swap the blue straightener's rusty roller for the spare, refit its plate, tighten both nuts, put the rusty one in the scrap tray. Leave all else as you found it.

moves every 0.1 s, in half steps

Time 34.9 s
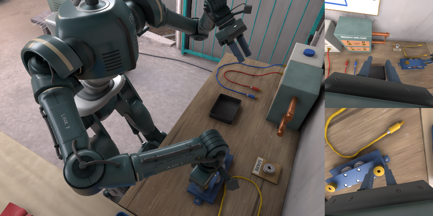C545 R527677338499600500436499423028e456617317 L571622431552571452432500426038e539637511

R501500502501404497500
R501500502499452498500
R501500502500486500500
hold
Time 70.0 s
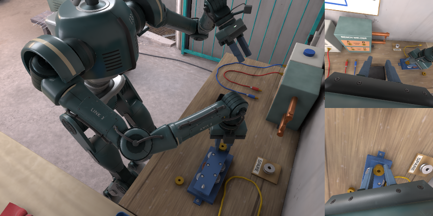C545 R548677374500600500600500509028e479630345 L571622431552571452432500426038e539637511

R500500500499378498500
R500500500499378498500e504478488
R500500500500378500500
R500498500500378500500
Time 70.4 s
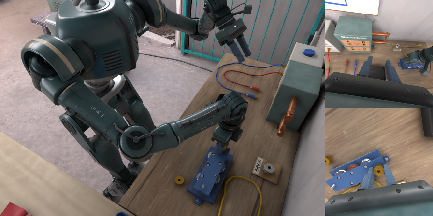C545 R548677374500600500557500582028e480626343 L571622431552571452432500426038e539637511

R500498500499380498500
R500498500499380498500
R500498500500378500500e503480493
R500498500500378500500
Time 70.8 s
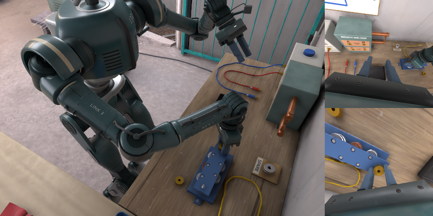C545 R548677374500600501474499596028e480623342 L571622431552571452432500426038e539637511

R500498500499378498500
R499498498499378498500
R499498498499380498500
R501498497499380498500e504484495
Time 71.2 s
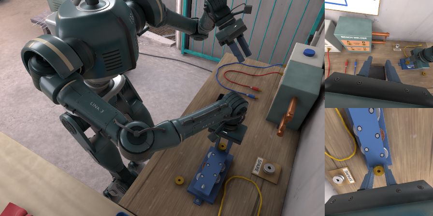C545 R548677374500600501414500551028e480621341 L571622432552571452432500426038e539637511

R501498497499378498500
R501498497499378498500
R502498499499378498500
R502498499499378498500e502484496
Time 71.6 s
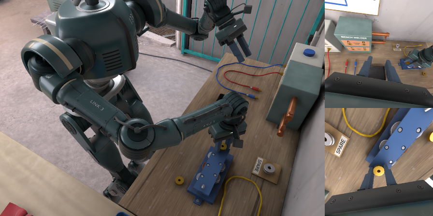C545 R548677374499600501410500457028e481618340 L571622432552571452432500426038e539637511

R502498499499378498500
R502498499499380498500
R502498499501388497500
R502498499501428497500
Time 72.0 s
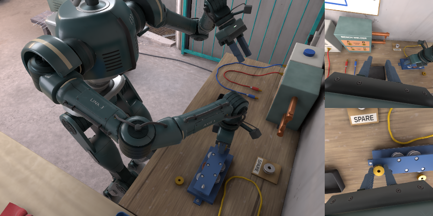C545 R548677374499600500469500405028e481616340 L571622432552571452432500426038e539637511

R502498499501470497500
hold
hold
R502498499499500498510
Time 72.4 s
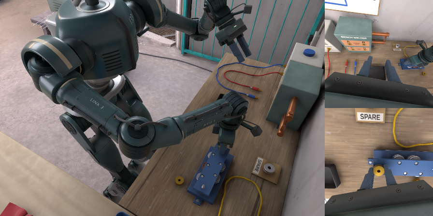C545 R548677374499600500475500403028e481616340 L571622431552571452432500426038e539637511

R502498499499500498508
hold
hold
R500502500502510499500
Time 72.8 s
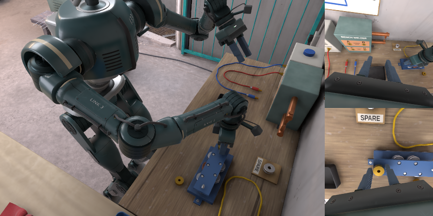C545 R548677374500600500474500403036e481616340 L571622431552571452432500426038e539637511

R500502500502550499500e499500498
R500500500501592502500
R500500500501616502500
R498500501500620500500
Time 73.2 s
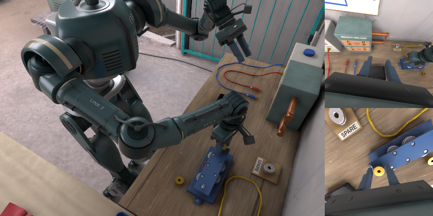C545 R548677374500600500421500439036e481617340 L571622431552571452432500426038e539637511

R500500500500622500500e498508501
R500500500500622500500
R500500500500622500500
R498500501500620500500
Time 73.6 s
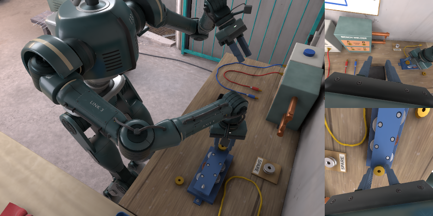C545 R548677374500600500402500522036e481619340 L571622432552571452432500426038e539637511

R500500500502622499500e498508501
R500502500502622499500
R500500500501622502500
R500500500501620502500
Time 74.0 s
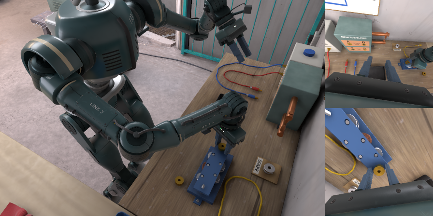C545 R548677374500600500454500589036e480621341 L571622431552571452432500426038e539637511

R500500500500620500500
R500500500500622500500e498512504
R501500502500622500500
R500500500500620500500
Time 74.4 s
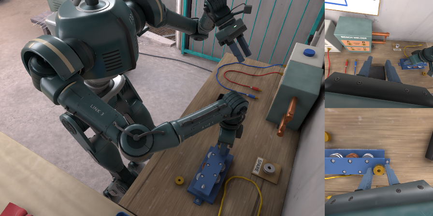C545 R548677374500600500528500596036e480624342 L571622431552571452432500426038e539637511

R498502501502620499500
R500500500502622499500e496514505
R500500500500622500500
R500500500500622500500
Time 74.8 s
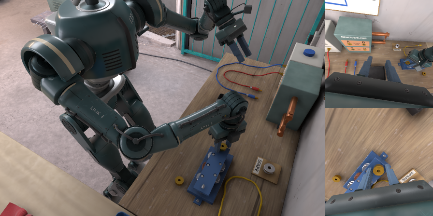C545 R548677374500600500595500530036e479628344 L571622431552571452432500426038e539637511

R499502498500622500500
R500500500500622500500e498516508
R500500500500622500500
R500500500500612500500
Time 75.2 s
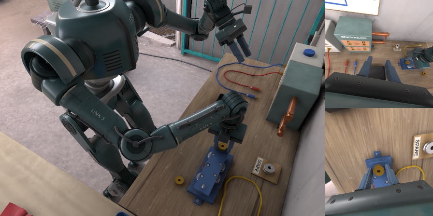C545 R548677374500600500590500456036e479632346 L571622432552571452432500426038e539637511

R500500500500572500500
R500500500500528500500
hold
hold
R500500500500500500464
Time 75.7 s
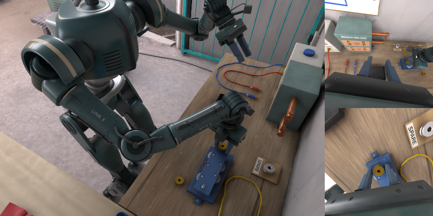C545 R548677374500600500571500430036e479634347 L571622431552571452432500426038e539637511

hold
hold
hold
R500500500500492500500
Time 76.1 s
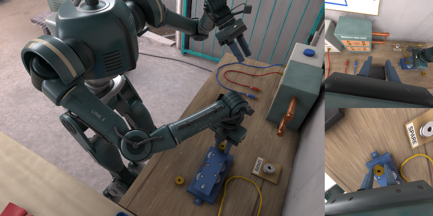C545 R548677374500600500571500429028e479634347 L571622431552571452432500426038e539637511

R500500500500452500500
R500500500500408500500
R500500500500384500500e501476484
R500500500500378500500
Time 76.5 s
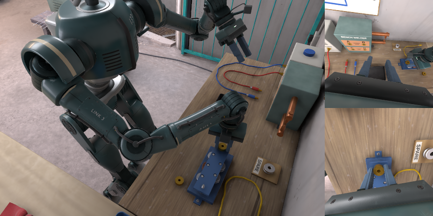C545 R548677374500600500597500477028e479631346 L571622431552571452432500426038e539637511

R500500500500378500500
R500500500500378500500
R500500500500380500500
R500500500500378500500e502478489
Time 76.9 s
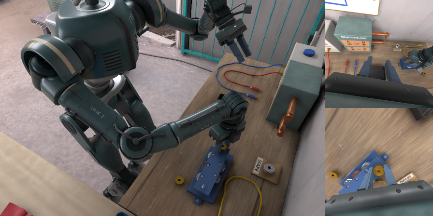C545 R548677374500600500580500559028e479627344 L571622431552571452432500426038e539637511

R500500500500378500500
R500500500499378498500
R500500500499380498500
R500500500500380500500
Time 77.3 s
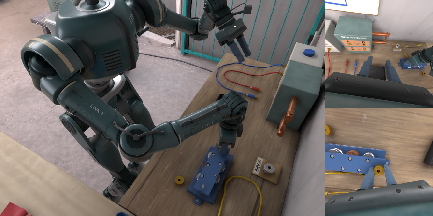C545 R548677374500600500506500600028e480624342 L571622431552571452432500426038e539637511

R500500500500378500500e503482493
R500500500499378498500
R500500500499378498500
R502500499499378498500
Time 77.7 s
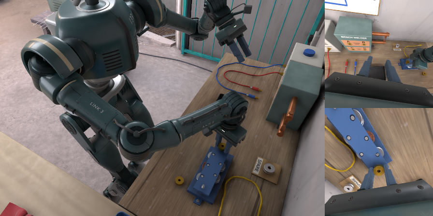C545 R548677374500600500435500576028e480621341 L571622432552571452432500426038e539637511

R502500499499380498500
R502500499499380498500e501484494
R502500499499378498500
R502500499499378498500
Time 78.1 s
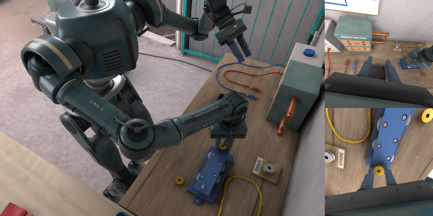C545 R548677374499600500401500489028e481618340 L571622432552571452432500426038e539637511

R502500499499378498500
R502500499499378498500
R502500499499378498500e503486498
R502498499499386498500
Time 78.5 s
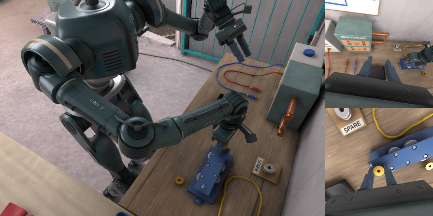C545 R548677374500600500445500416028e481616340 L571622431552571452432500426038e539637511

R502496499499428498500
R502492499500472500500
hold
hold
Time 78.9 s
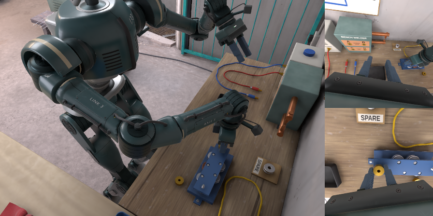C545 R548676374500600500475500403028e481615340 L571622432552571452432500426038e539637511

hold
R500488500
R500476500
R500472500
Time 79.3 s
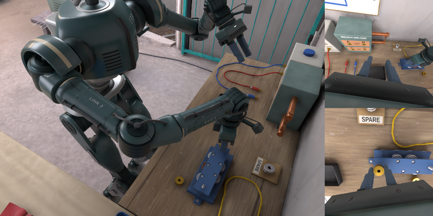C545 R548673374500600500474500403028e481614339 L571622431552571452432500426038e539637511

R497478502
R479490512
R457502525
R434512538
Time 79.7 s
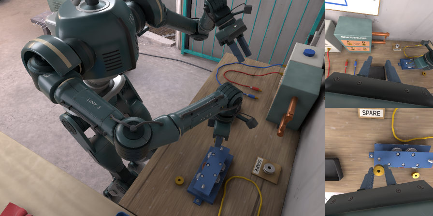C545 R542671377500600500474500403028e480613337 L571622431552571452432500426038e539637511

R426520544e475512474
R437546536
R458570524
R479576512
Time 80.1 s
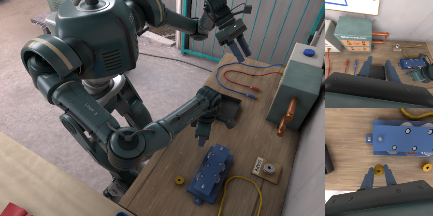C545 R530682384500600500474500403028e475618334 L571622431552571452432500426038e539637511

R495564503
R501544502
R500526500
R500510500
